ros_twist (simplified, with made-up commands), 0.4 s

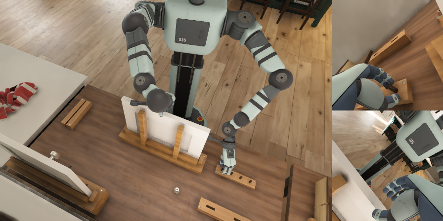R 504 -61 338, 0 -1 -100, -98 18 0, 37, tips 12 15 104, 18 64 106, 4 64 105, -10 64 102. L 574 247 30, 19 -2 -98, -95 -26 -18, 20, tips 13 -24 104, 20 -56 105, 5 -57 105, -8 -33 51. Base. Camera 982 3 1007, -58 -6 -81, -16 99 4

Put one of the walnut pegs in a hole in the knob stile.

right_twist: {linear: {x: 0.000, y: 0.000, z: 0.000}, angular: {x: 0.00, y: 0.00, z: 0.00}}
right_gripper: {position: 0.037}
right_thumb: {thumb_x: 0.000, thumb_y: 0.000, thumb_z: 0.000}
right_index: {index_x: 0.000, index_y: 0.000, index_z: 0.000}
right_middle: {middle_x: 0.000, middle_y: 0.000, middle_z: 0.000}
right_ring: {ring_x: 0.000, ring_y: 0.000, ring_z: 0.000}
left_twist: {linear: {x: 0.003, y: -0.002, z: 0.006}, angular: {x: 0.02, y: 0.26, z: 0.00}}
left_gripper: {position: 0.026}
left_thumb: {thumb_x: 0.000, thumb_y: 0.006, thumb_z: 0.001}
left_index: {index_x: 0.000, index_y: 0.000, index_z: 0.000}
left_middle: {middle_x: 0.000, middle_y: 0.000, middle_z: 0.000}
left_ring: {ring_x: 0.000, ring_y: 0.000, ring_z: 0.003}
cmd_vel: {linear: {x: 0.000, y: 0.000}, angular: {z: 0.000}}
